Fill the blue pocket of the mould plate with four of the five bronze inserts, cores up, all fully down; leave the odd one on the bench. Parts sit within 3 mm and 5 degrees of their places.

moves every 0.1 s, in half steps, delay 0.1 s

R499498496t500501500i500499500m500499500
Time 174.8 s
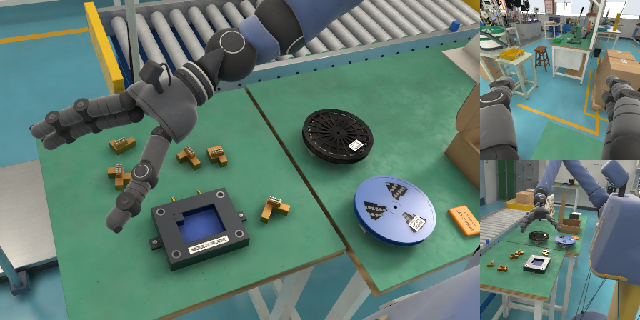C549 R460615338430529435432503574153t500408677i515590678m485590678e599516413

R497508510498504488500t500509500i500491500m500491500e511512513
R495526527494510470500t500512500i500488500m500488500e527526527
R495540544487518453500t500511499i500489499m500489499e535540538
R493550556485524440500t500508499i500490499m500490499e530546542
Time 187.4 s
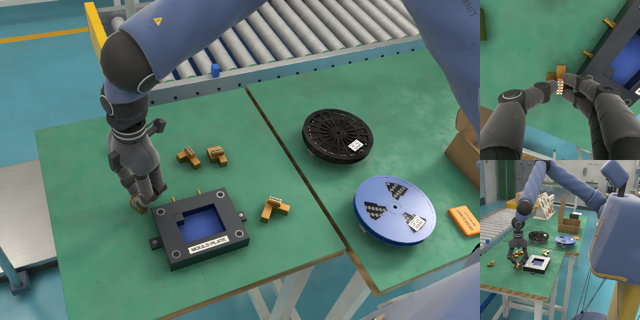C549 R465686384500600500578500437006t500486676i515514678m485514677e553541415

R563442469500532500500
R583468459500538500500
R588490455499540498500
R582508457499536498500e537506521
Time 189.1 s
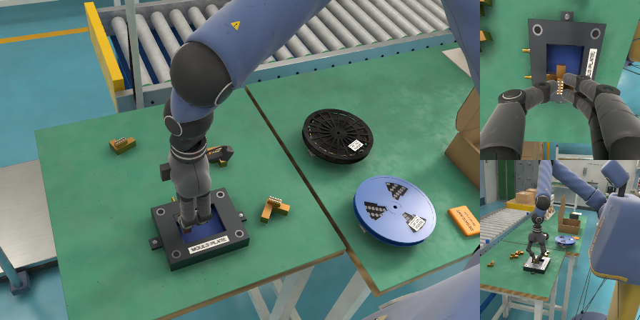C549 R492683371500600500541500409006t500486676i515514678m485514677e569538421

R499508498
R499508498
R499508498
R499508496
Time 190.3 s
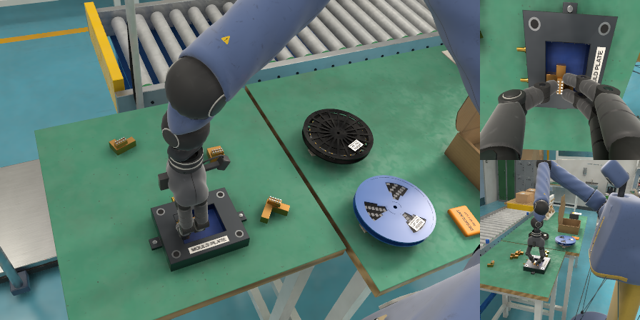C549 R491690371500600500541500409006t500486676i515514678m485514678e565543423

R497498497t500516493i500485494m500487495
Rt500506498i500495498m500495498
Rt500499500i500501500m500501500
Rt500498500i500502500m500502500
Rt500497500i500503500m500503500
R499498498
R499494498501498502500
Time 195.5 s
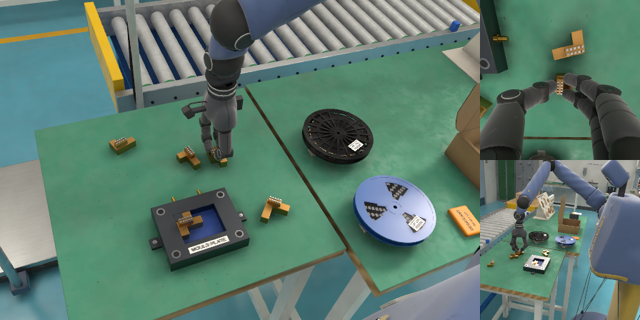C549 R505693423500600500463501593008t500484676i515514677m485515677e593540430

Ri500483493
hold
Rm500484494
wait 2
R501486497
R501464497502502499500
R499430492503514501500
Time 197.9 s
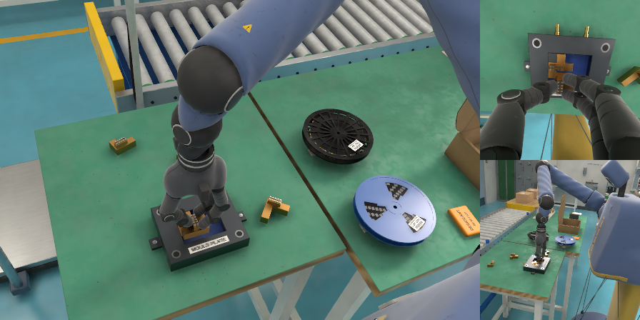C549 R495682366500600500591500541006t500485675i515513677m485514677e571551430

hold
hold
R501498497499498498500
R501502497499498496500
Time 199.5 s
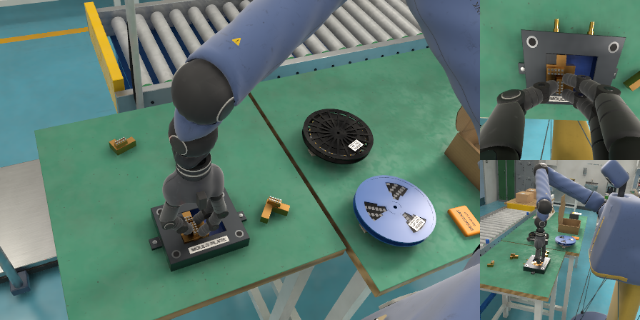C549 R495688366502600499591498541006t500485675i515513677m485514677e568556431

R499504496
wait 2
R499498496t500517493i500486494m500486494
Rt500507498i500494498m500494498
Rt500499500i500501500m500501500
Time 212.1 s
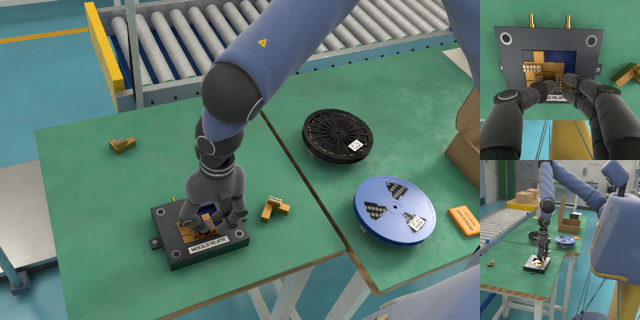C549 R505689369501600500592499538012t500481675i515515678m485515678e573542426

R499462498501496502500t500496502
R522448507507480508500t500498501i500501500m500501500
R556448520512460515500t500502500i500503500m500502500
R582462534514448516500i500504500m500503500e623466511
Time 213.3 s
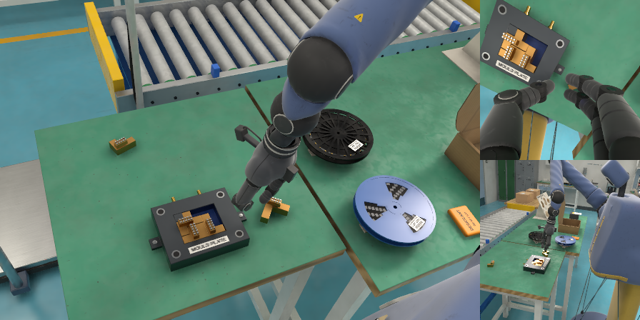C549 R525678379488599509564501577017t500480676i515518678m485518678e605533427

R510498503501494497500
R510498503501494497500
R510498503500494500500
R509498501500494500500
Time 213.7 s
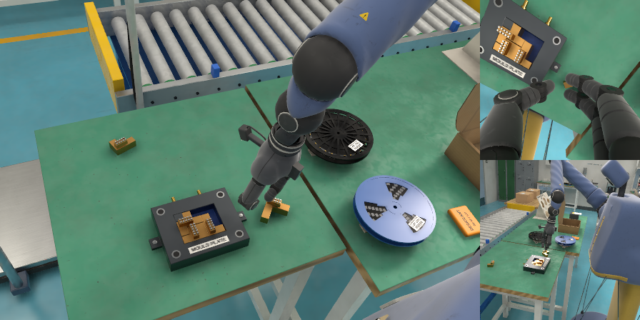C549 R528678380489599509560499580017t500480676i515518678m485518678e607533428

R511498502501494497500
R509498501501494497500e509492497
R506502494499492498500e489450464
R505506492499490498500e468400422
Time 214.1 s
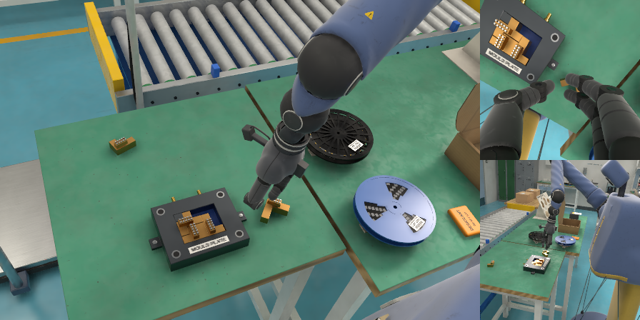C549 R530678380489599508557499582017t500480676i515518678m485518678e610533428

R508500497501492497500e454374391
R512492509e460376376
R530492523499488496500e503428427
R554504532494470489500
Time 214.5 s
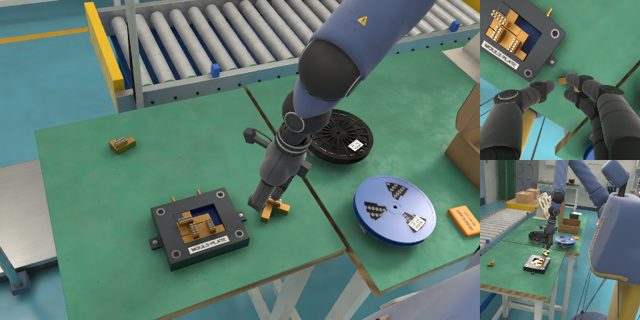C549 R532679381491599509552497585017t500480676i515518678m485518678e600509407

R564518534491460486500e573542554
R550530527490464484500e554568574
R528530513491474488500e530568566
R509518501495486493500e509542537
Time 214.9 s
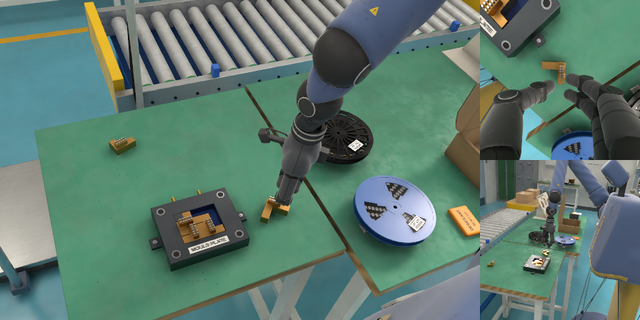C549 R543683388498600501529500596017t500480676i515518678m485518678e611513412

Re502514512
hold
hold
R486506503502504499500e498528524
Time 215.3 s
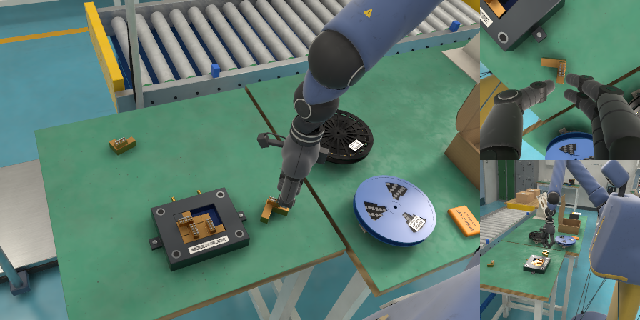C549 R544685387500600500526500597017t500480676i515518678m485518678e612518417

R473514508502506499500e494552543
R471522508501506497500e494566553
R479524506500506500500e501566549
R489524500e504560541
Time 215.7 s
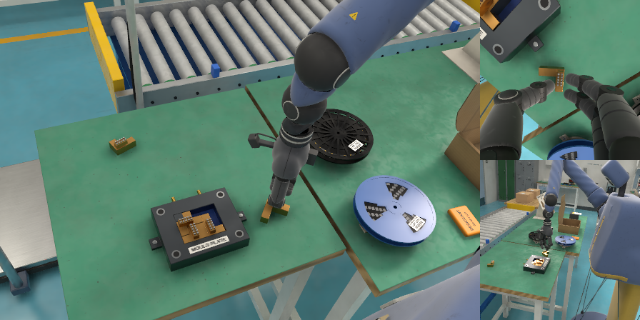C549 R540688389501600500529500596017t500480676i515518678m485518678e611526423

R497520497e503550533
R499516496502500499500e504544528
R499514498e506538523
Re508526516
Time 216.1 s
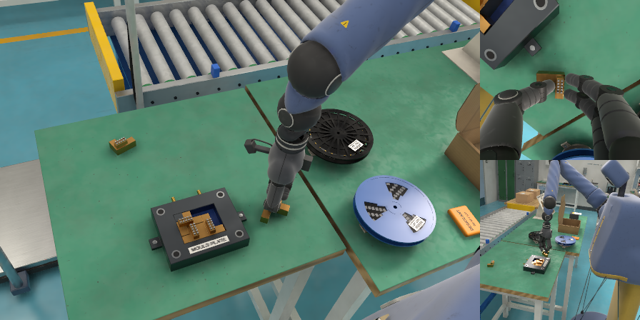C549 R539693389501600500530500595016t500480676i515518678m485518678e611536430

Rt500503501i500496500m500497501
Ri500495500m500496500
Rt500503501i500495500m500495500
Rt500505500i500499500m500499500
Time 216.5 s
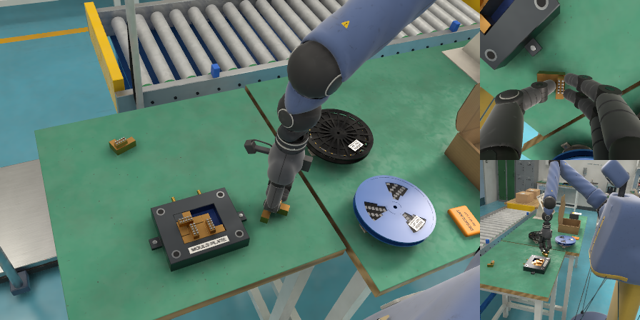C549 R539692389500600500530500595013t500481677i515516679m485517678e612539432

Rt500505500
Rt500505500
Rt500501500i500498499m500498499
Rt500508497i500491497m500491497
Rt500516492i500484494m500484494
Rt500523488i500480491m500480491
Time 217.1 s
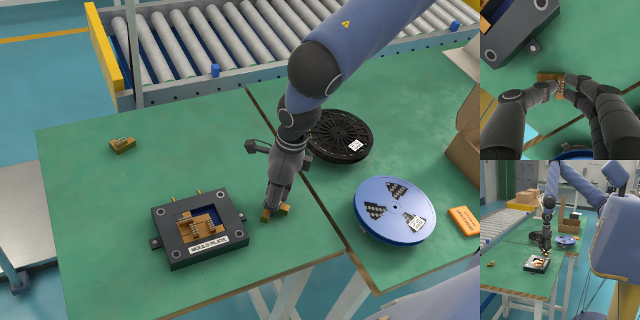C549 R538693389500600500530500595008t500485676i515515678m485515678e612539432

Rt500522489
Rm500482492
hold
hold
R499486498e515512507
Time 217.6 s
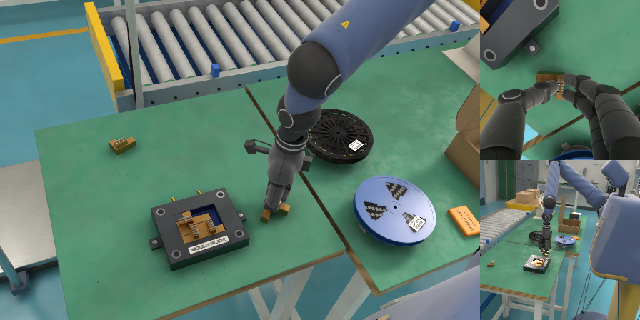C549 R538693389500600500530500595006t500486675i515514678m485514678e612539432

R499462496502502499500e535512509
R494428494500514500500
R481404490500528500500
R446412481502544499500
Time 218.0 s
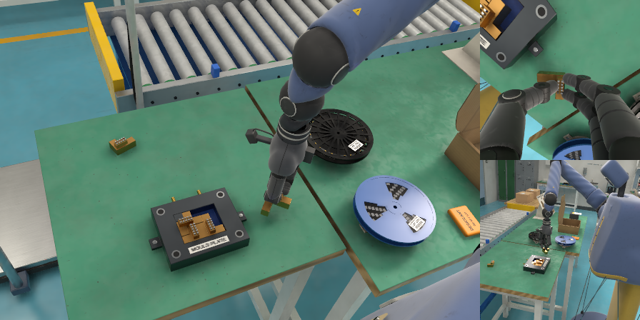C549 R538683389500600500537500593006t500486676i515514678m485514678e617539432

R414438474502556499500e435460473
R390468467499562498500e400480481
R386490467500564500500e392500488
R395516468501562502500e390522497
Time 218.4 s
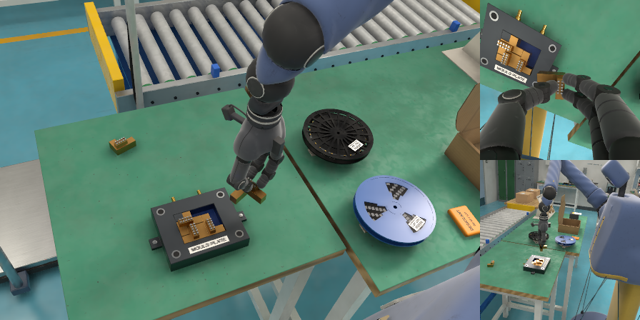C549 R520673384501600500570499571006t500486676i515514678m485514678e606530426

R411532472501556502500e403534503
R445542482499540503500e433540509
R478540491501522502500
R497524497501510502500
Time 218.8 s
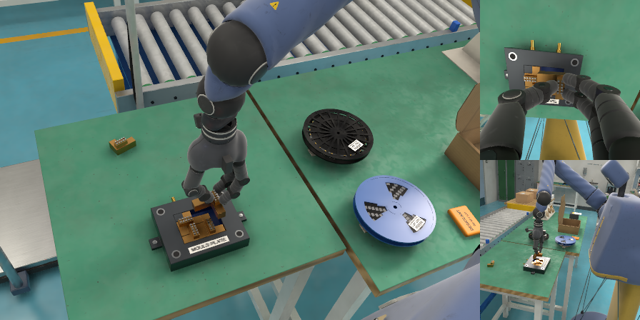C549 R504680380501600500590499543006t500486676i515514678m485514678e585535425

hold
hold
hold
R499498498501500502500
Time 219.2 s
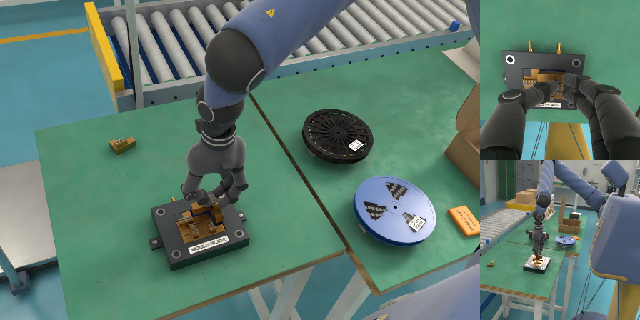C549 R504682379501600500591499541006t500486675i515514678m485514678e583537426

R500502500498498505500
R503504501495498508500
R503506501495500508500
R502506499498500505500
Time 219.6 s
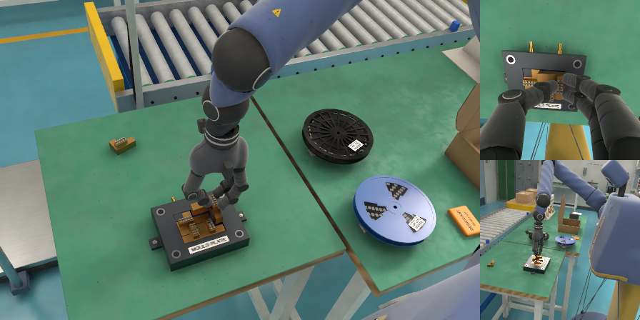C549 R504683380497600498591504541006t500486675i515514678m485514678e586539428

R499506498
R499506496
R499506496
R499506498
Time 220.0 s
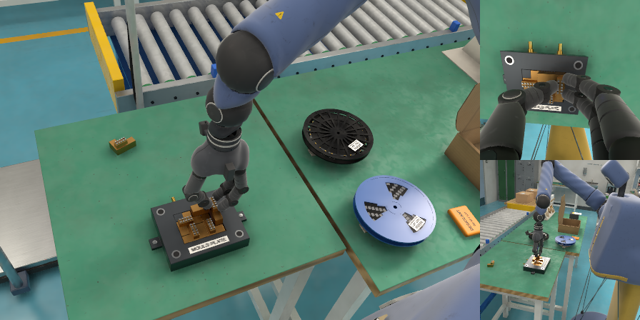C549 R504685380496600497591505541006t500486676i515514678m485514678e588542430

R499506498
R499506498
R499506496
R499506496
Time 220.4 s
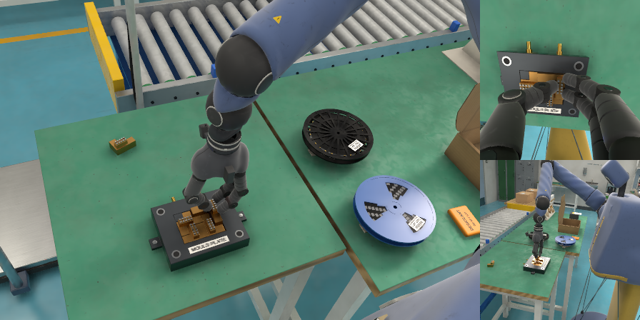C549 R504687380496600497591505541006t500486676i515514678m485514678e587543431

R501508497
R501506497
R499502498
hold
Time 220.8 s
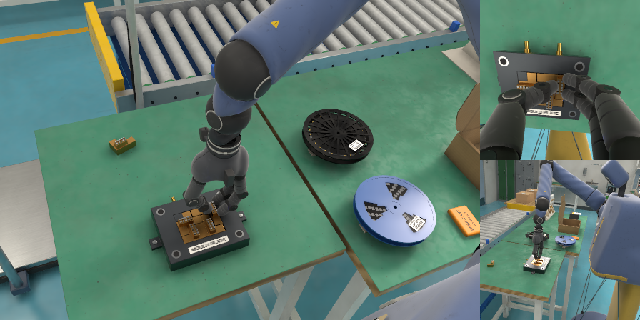C549 R505689380496600497591505541006t500486676i515514678m485514678e586545431

hold
Rt500511496i500491497m500491497
Rt500499500i500499500m500499500
Rt500499500i500502500m500501500
Rt500498500i500503500m500503500
Rt500499499
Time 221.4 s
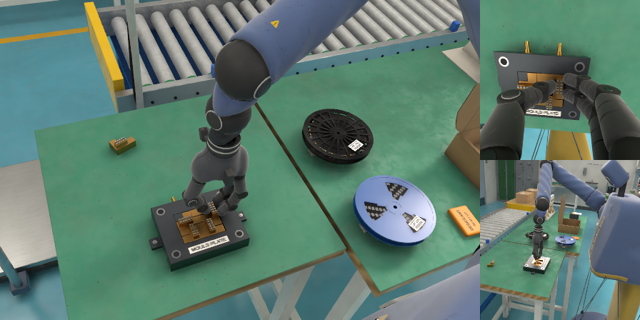C549 R504689380496600497591505541010t500483676i515515678m485515678e586545431

hold
R499494496
R501476496
R502456493501500502500t500496500i500505500m500504500e524470489
R504442477503500503500t500487501i500513500m500513500e521458482
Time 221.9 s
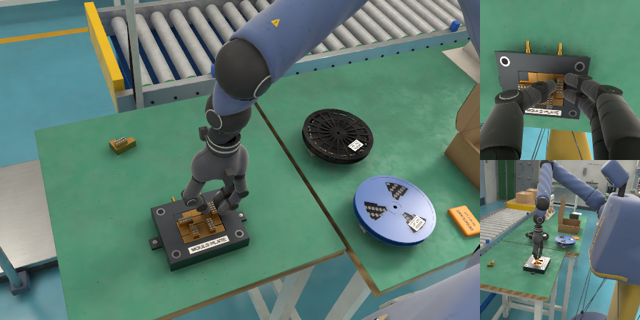C549 R504688380496600497591505541012t500482675i515517678m485517678e587544431

R508438459506500504500t500487501i500513500e515454476
R511446441509500507500e502456471
R513456429510500509500m500504500e491456469
R515466424510500511500e479460465
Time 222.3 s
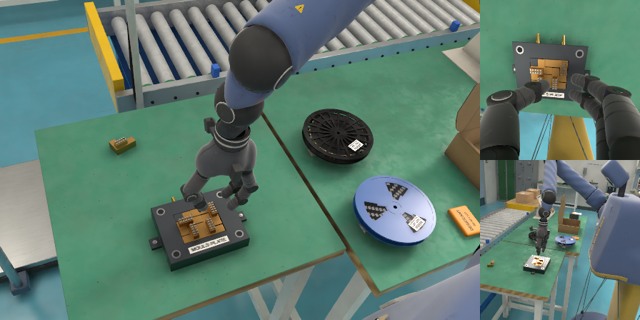C549 R506676373492600501591507541037t500470676i515529678m485529678e589534425

R514472427510500511500t500499500m500501500e471460462
R512478438509500507500
R508484452506500506500
R504492475
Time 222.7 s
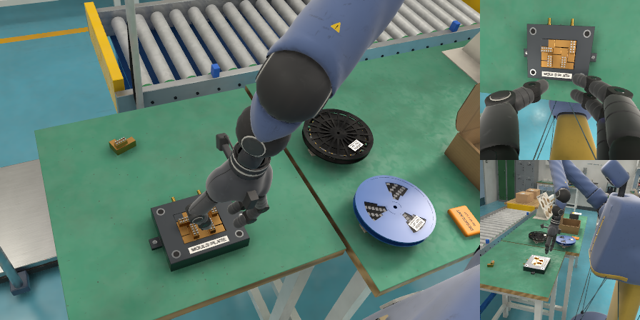C549 R509670359484598509590511542040t500468676i515530678m485530678e583524417

R503496490
hold
R499498496
hold
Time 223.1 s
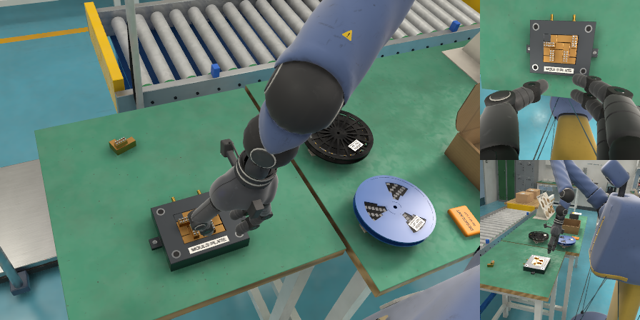C549 R510669356483598510590512542040t500468676i515530678m485530678e581523415

hold
R499498496
R499498496
hold
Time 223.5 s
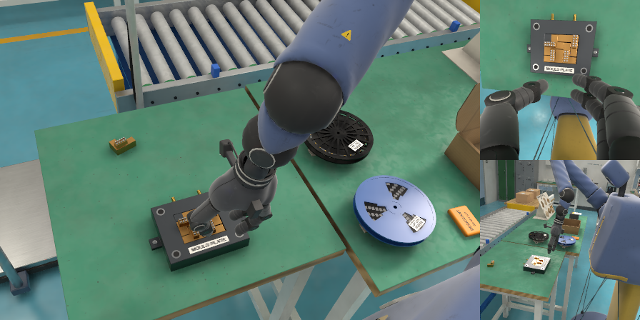C549 R509669356483598510590511542040t500468676i515530678m485530678e581523415

hold
hold
hold
hold
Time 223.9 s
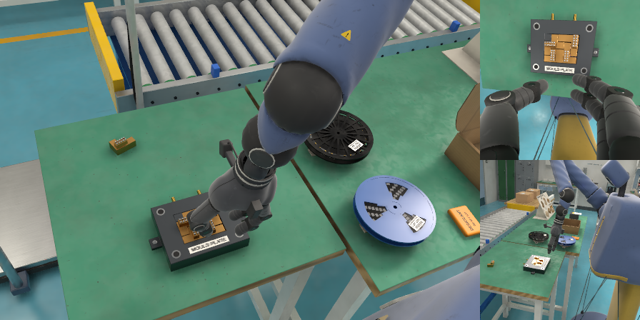C549 R509669355483598510590511542040t500468676i515530678m485530678e581523415

hold
